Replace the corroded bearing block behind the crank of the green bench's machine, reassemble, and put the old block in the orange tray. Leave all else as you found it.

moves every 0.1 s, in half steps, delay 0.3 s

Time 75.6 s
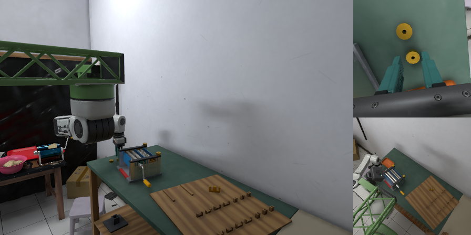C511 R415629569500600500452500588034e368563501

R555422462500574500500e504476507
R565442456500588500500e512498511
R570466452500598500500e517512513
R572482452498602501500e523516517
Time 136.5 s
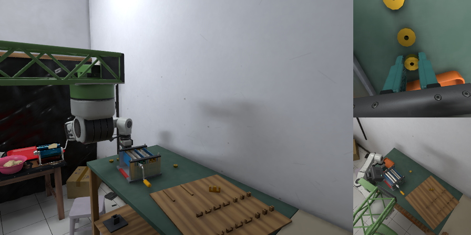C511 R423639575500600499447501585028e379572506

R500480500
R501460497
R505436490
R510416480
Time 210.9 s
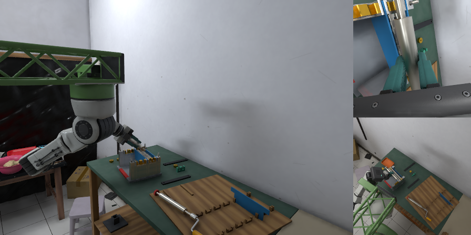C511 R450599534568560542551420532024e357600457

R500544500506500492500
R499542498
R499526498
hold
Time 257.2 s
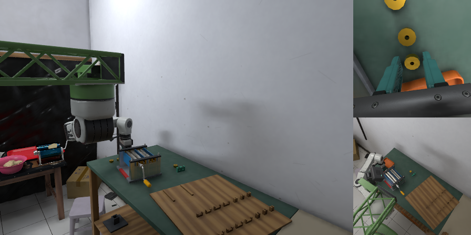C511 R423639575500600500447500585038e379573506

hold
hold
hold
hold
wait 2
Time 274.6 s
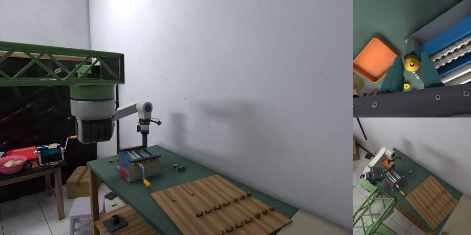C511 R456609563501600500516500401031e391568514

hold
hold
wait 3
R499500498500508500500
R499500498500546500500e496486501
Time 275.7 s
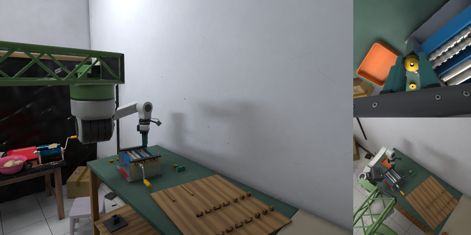C511 R456609563501600500484500401025e390566515

R499500498502612499500e497480503
R499500498502612499500
R499500498500610500500
R499498498500610500500e498488501
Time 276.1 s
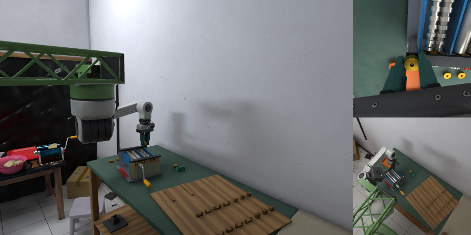C511 R456609563500600499418500443025e390562515

R499498498500610500500
R499498498500610500500
R499498498500610500500e496490499
R499498498500610500500
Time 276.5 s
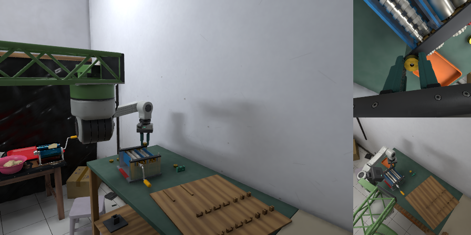C511 R456609563500600499402500520025e389560515

R497498499500610500500
R497498499500610500500
R497498499500610500500
R497498499500610500500
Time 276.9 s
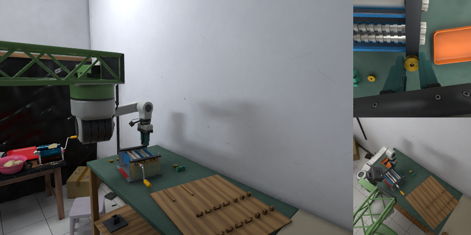C511 R456610563500600500446500584025e389559515

R497498499500610500500
R497498499500610500500
R497498499500610500500
R497498499500610500500
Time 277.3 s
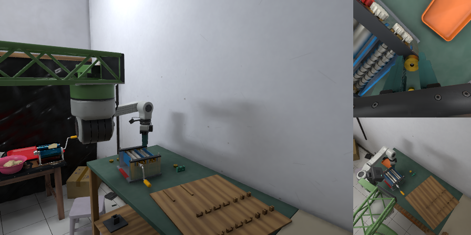C511 R456610563499600500523500597025e389558515

R497498499500610500500e499510498
R497498499500610500500
R498498501499610498500
R500498500499610498500
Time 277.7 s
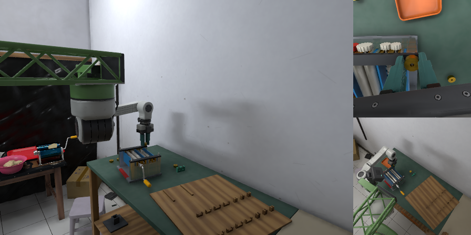C511 R456610563499600500586501550025e389559515

R498498501500604500510
R498498501502566499506
R498498501502524499500
hold
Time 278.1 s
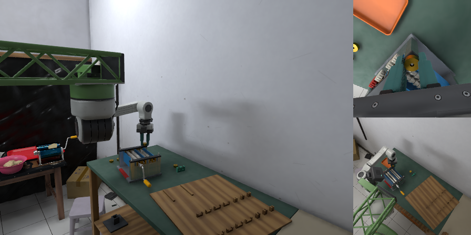C511 R456610563500600500597500474025e389559515

hold
hold
hold
hold
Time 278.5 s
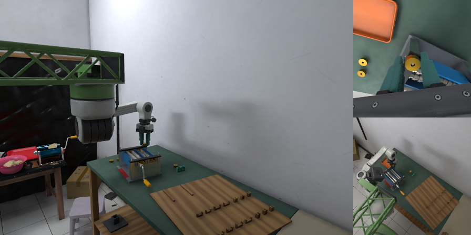C511 R455609563500600501593500464031e389559515

R501500497500456500500
R501500497500410500500
R500500500500392500500
R500498500500392500500e504510501
R500498500500392500500
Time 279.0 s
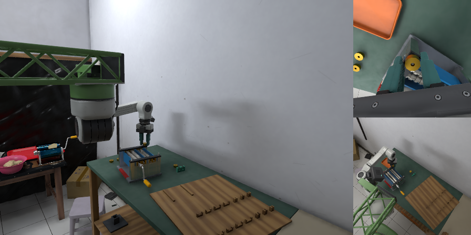C511 R456610563500600501600500495031e389560515

R500500500500390500500
R500500500500390500500e504514499
R499500498500390500500
R500498500500392500500e497498499
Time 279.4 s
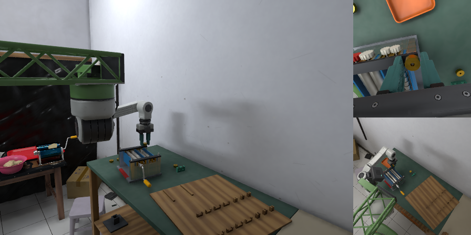C511 R456609563499600501573500568031e390563515

R500500500500392500500e496484501
R500498500500390500500
R499498498500390500500e502508499
R499500498500390500500
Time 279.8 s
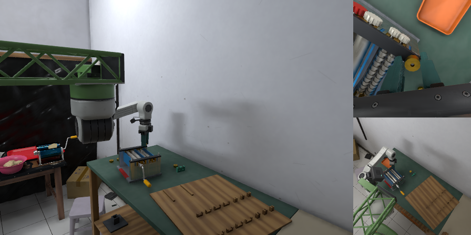C511 R456609563499600500502500600031e390563515

R500500500500390500500e498492501
R500500500499392498500e496486501
R498498501500392500500
R500500500498390501500e502508499
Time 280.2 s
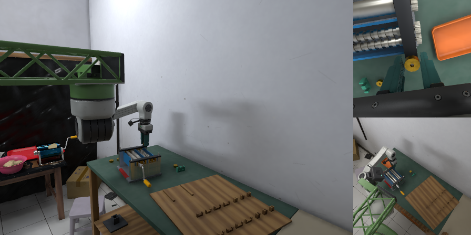C511 R456610563499600500429500570031e390564515

R502500499500390500500
R500498500500390500500e498494501
R500500500500392500500e496490499
R500498500500392500500
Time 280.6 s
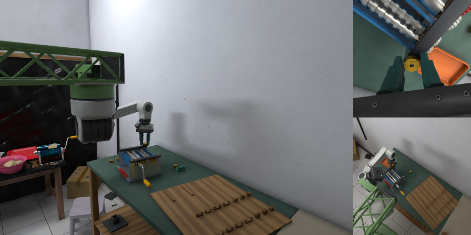C511 R456609563500600500400500497031e390565515

R499500498500390500500e501514497
R500500500500390500500e499508498
R500500500500390500500e494486500
R500498500500392500500
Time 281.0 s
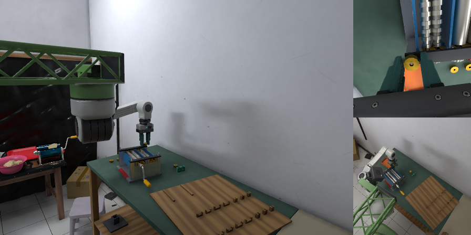C511 R456609563500600500433500426031e390565515

R500498500500398500500
R502500499500436500500e502508499
R500500500500476500500
hold
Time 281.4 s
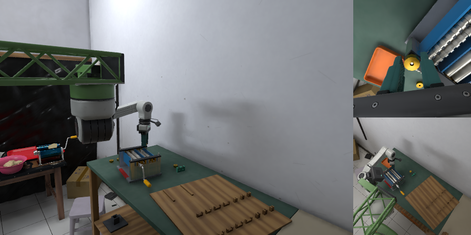C511 R456609563500600500505500400031e390565515

R499500498500500500469
hold
hold
R500498500
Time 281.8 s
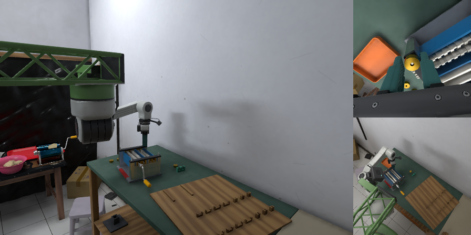C511 R456609563500600500515500401031e390565515

hold
hold
R500498500500508500500
R500498500500544500500
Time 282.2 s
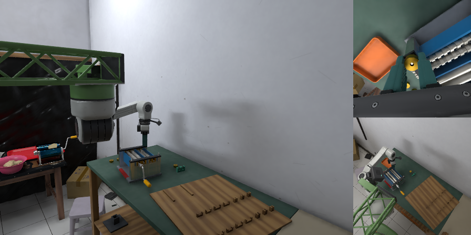C511 R456610563500600500515500401023e390565515

R502498499500584500500e496490499
R502498499500606500500
R501498497500610500500e496484501
R501498497500610500500
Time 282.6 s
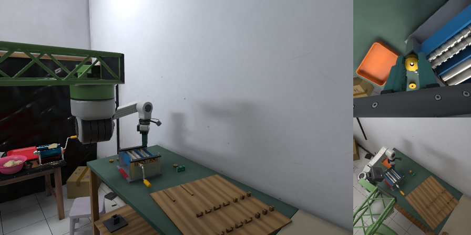C511 R456610563500600500484500401023e390564515

R499498498500608500500e496482501
R499498498500610500500
R499498498500610500500
R499498496500610500500e498490501
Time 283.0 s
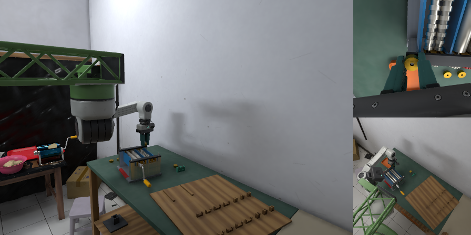C511 R456610563500600500418500443023e389561515

R499498496500610500500
R499498496500608500500
R499498496500608500500
R499498496500610500500
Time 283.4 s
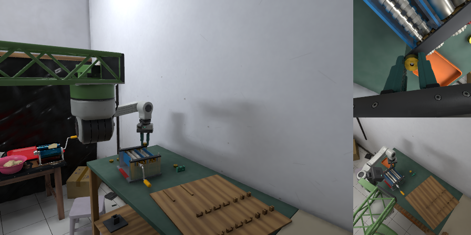C511 R456610563500600500402500520023e389559515

R497498497500610500500
R497498497500610500500
R497498497500610500500
R497498497500608500500e500504500
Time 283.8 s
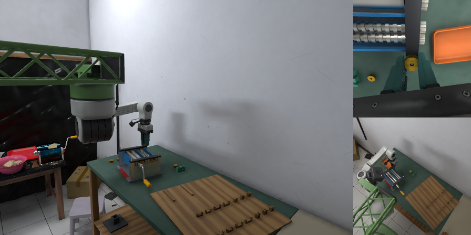C511 R456610563500600500447500585023e389558515

R497498499500608500500
R497498499500610500500
R496498499500610500500
R496498499500610500500
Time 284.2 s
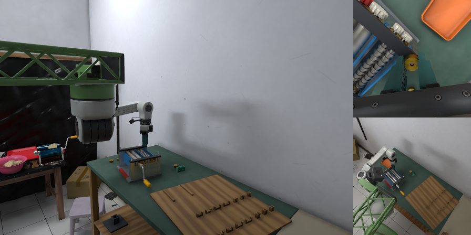C511 R456610563500600500524500597023e389559515

R498498501500612500500
R498498501500614500500e499506498
R499498498502606499500
R499498498502568499500
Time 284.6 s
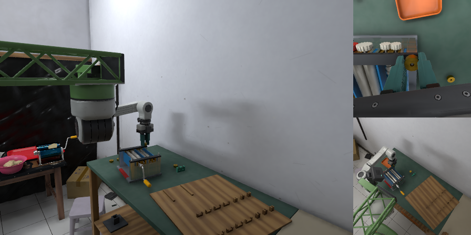C511 R456610563500600500586500551025e389559515

R497498499501526502500
hold
hold
R499498498500544500500
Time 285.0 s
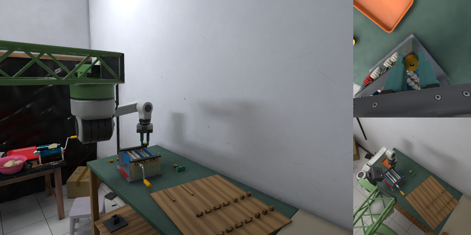C511 R456610563500600501600500503023e389559515

R499498498500582500500
R499498498500566500500
R498498501500528500500
hold
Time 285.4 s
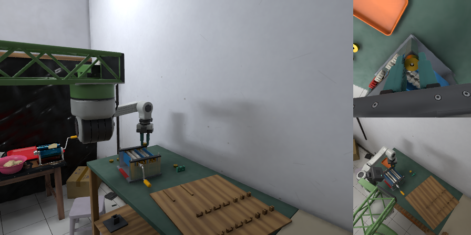C511 R456609563500600501597500475025e389559515

hold
R500498500500500500510
R500498500500500500508
hold
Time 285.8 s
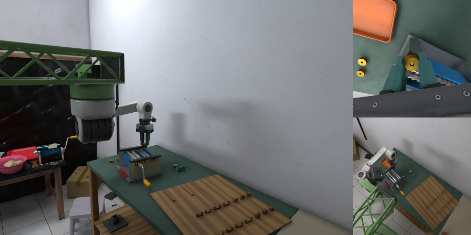C511 R456609563500600500593500464025e389559515

hold
hold
hold
R500496500
R502480499500498500500e503500501
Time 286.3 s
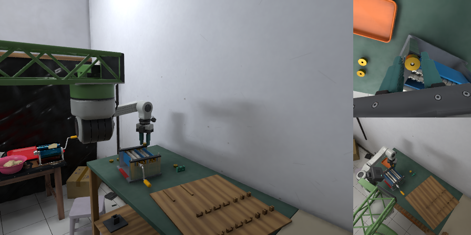C511 R456609563500600500593500464033e389559515

R508462497500490500505e508500504
R527464493500460500500
R549476487500428500500
R564492484498406501500
R568502483500396500500e553508520
